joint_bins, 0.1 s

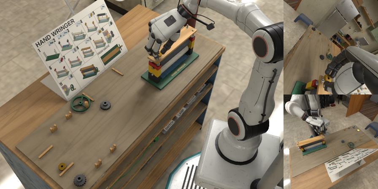R joints 49 -1 111 20 90 -146, 467 -212 214, 23 -3 -97, 60 79 12, 19, tips 21 41 176, 34 82 178, 8 82 178, -14 61 80, -31 59 72. Torso joints 410. Camera 212 754 1172, 20 -59 -78, -94 -33 1

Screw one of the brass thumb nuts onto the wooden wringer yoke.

128 129 129 129 127 127 8 128 128 128 128 128 128 128 128 128 128 128 128 128 128 128 128
